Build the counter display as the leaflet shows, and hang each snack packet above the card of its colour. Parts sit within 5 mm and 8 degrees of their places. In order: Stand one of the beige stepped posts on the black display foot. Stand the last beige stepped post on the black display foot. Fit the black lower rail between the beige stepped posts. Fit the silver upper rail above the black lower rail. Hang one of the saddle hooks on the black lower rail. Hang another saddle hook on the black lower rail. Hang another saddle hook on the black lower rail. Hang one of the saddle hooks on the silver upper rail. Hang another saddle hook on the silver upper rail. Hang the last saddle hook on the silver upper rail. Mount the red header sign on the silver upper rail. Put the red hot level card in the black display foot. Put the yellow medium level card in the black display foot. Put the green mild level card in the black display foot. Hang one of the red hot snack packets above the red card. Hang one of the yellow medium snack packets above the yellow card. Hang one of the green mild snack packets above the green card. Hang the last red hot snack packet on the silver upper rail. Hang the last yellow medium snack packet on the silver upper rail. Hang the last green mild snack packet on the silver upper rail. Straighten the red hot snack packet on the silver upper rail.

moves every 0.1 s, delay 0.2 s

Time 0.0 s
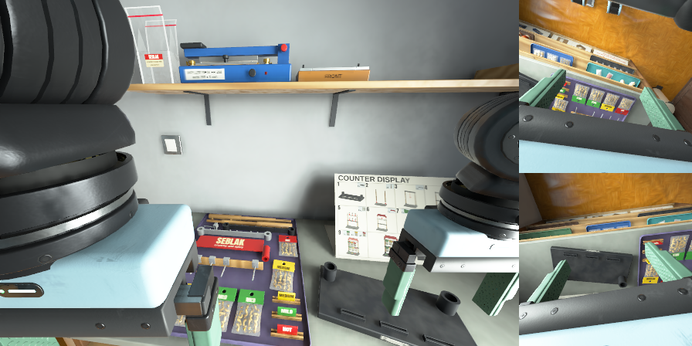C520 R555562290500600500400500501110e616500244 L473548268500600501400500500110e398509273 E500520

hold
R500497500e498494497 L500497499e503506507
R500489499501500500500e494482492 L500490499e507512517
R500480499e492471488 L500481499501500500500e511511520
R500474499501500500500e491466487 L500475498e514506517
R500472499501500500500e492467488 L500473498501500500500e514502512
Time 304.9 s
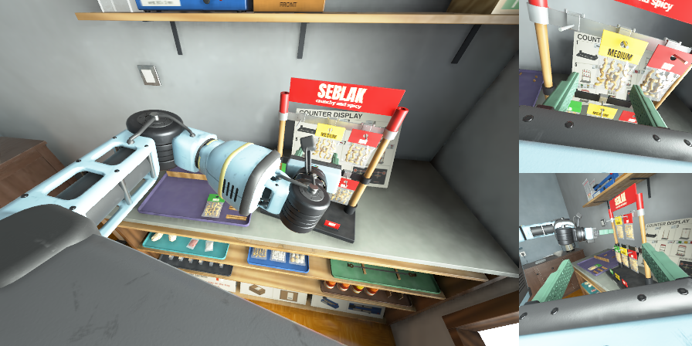C542 R610572275430481569570500571101e612602172 L537572350536515592593499463075e446551330 E521542

L462520505482498504500
L460521508482498505500
L459523512482497505500
L458524514482497505500
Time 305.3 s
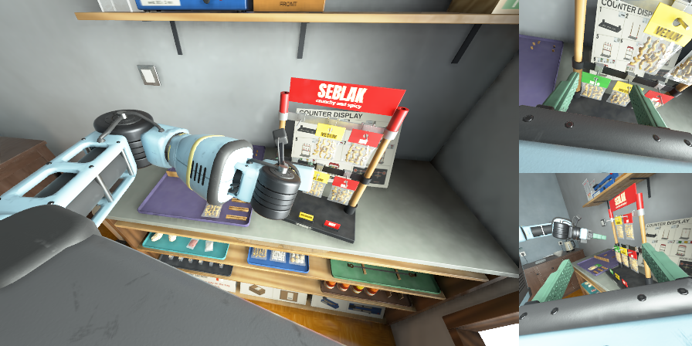C542 R610572274430481569570500571101e611602172 L521579348531541586594496467075e431551330 E521542

L457525516483497505500
L457526518483498505500
L458528519482498505500
L458528519482497505500
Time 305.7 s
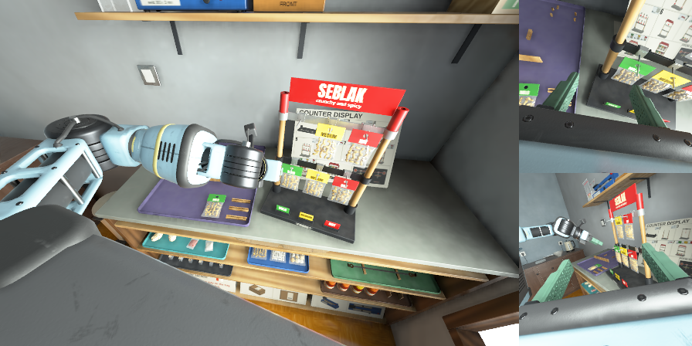C542 R610572274430481569570500571101e612602172 L501591354524567570596495473075e412552326 E521542

L459529518482497505500
L461530518482498504500
L463531517483498504500
L465532516483498505500e496502497
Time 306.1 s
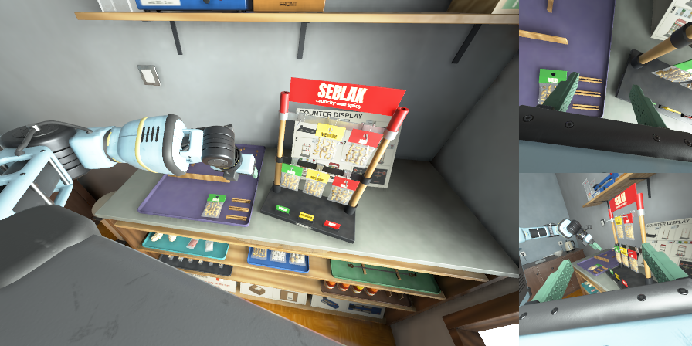C542 R610572274430481569570500571101e612602172 L483603363516585550597495478075e399553320 E521542

L469533514482498505500
L472533512482498505500
L476534508483498505500
L480530505485498505500
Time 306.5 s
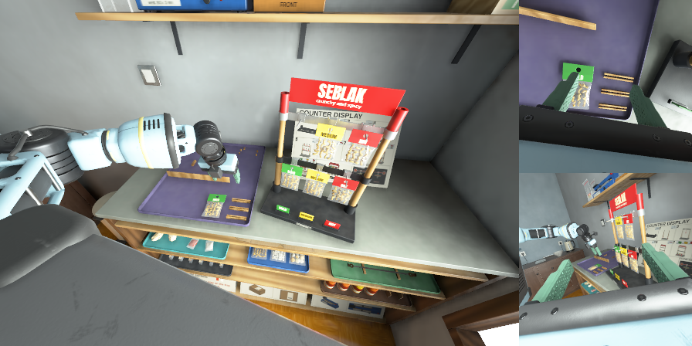C542 R610572275430481569570500571101e612602172 L469615369510595529598496481075e396554319 E521542

L486523503489498504500
L491515502493498502500
L496507500496499501500
L499502500
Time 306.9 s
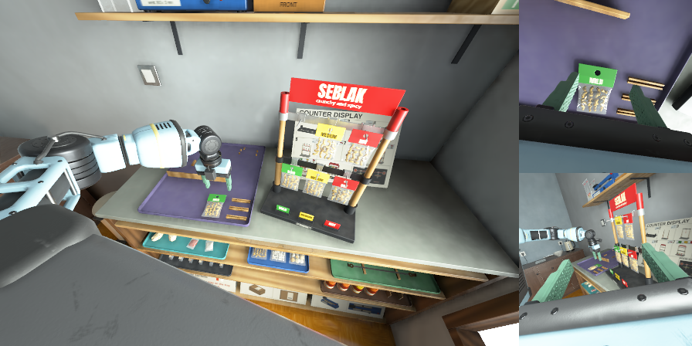C542 R610572275430481569570500571101e612602172 L459630373502600504599498485075e402559321 E521542

hold
hold
L498503500501499500500
L496506500501498500500
L496511500500498500500
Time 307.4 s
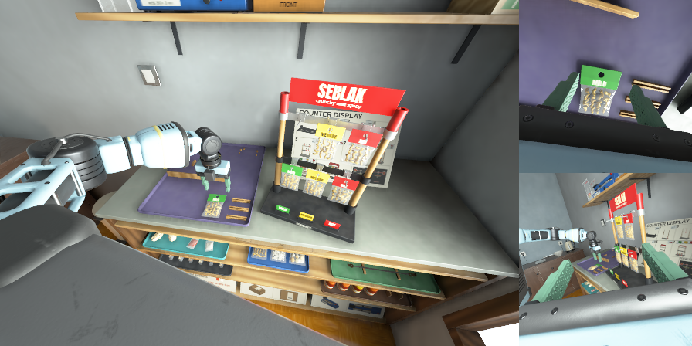C542 R610572275430481569570500571101e612602172 L458632373501600500599499486075e403560322 E521542

L496514500500498500500
L498516500
L499515501
L500513500
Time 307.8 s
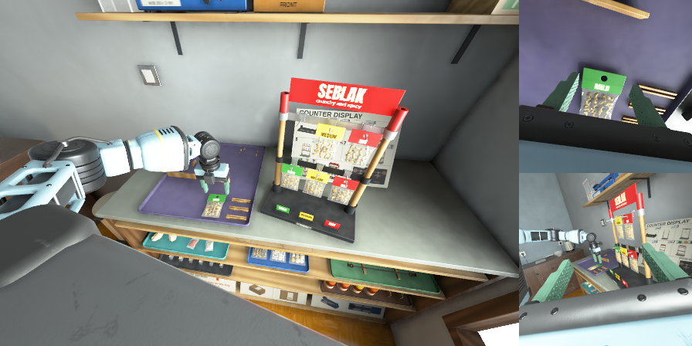C542 R610572275430481569570500571101e612602173 L457636373502600501599499489075e403562321 E521542

L500510500
L500507500
L500505500
hold
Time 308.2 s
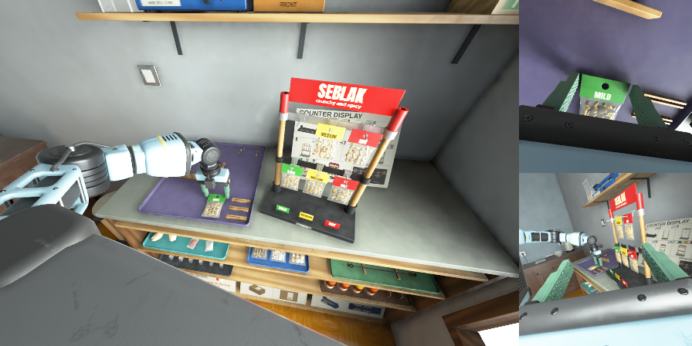C542 R610572275430481569570500571101e612602172 L456642374501600501599499489075e404565321 E521542

hold
L500500500500500500460
L500500500500500500460
L500500500500500500460
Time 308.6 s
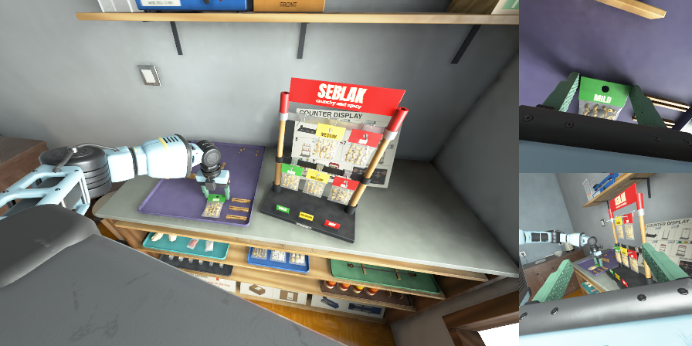C542 R610572275430481569570500571101e612602172 L456644374501600501599499489075e404565321 E521542

L500500500500500500490
L500500500500500500490
L500500500500500500490
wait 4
L500496500e500495502
L500491500
L501483500
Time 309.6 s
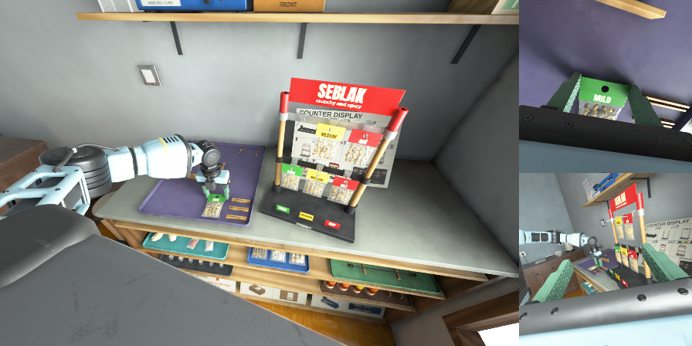C542 R610572275430481569570500571101e612602172 L456644374501600501599499489069e404565321 E521542

L501477500501500500500
L504472500504500499500
L507469500508501498500
L511466498512502497500
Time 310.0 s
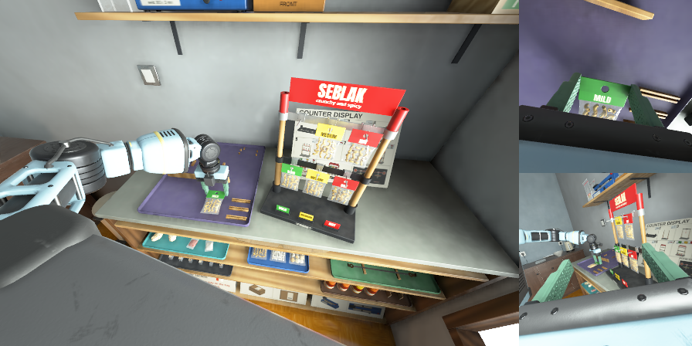C542 R610572275430481569570500571101e612602172 L456637373501600502599499489069e402562321 E521542

L515464496515502496500
L518464494517502496500
L521464493517503496500e489487494
L523463491517503495500e493488496
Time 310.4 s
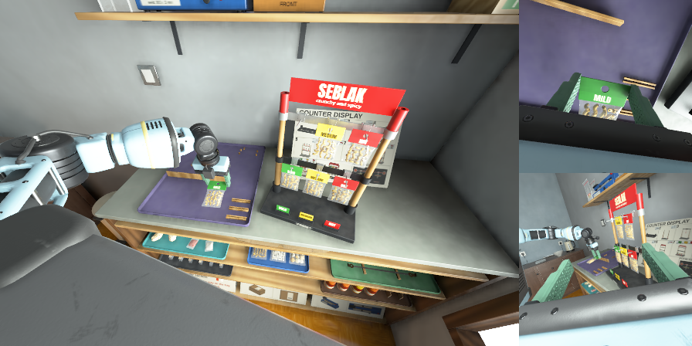C542 R610572275430481569570500571101e612602172 L461622372506598519599497487069e396556318 E521542

L525463489517502495500e496491498
L526466487517502496500
L528464487517503496500
L529465487516503496500
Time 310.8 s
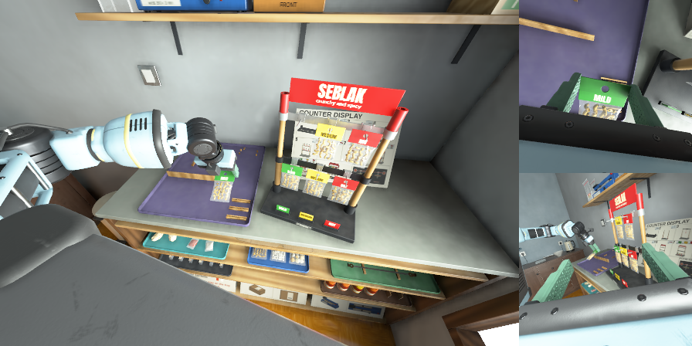C542 R610572275430481569570500571101e612602172 L471606368513589544598494482069e392552317 E521542

L530466487517503496500
L531467487517502496500
L531468487517502496500
L531469488517503495500
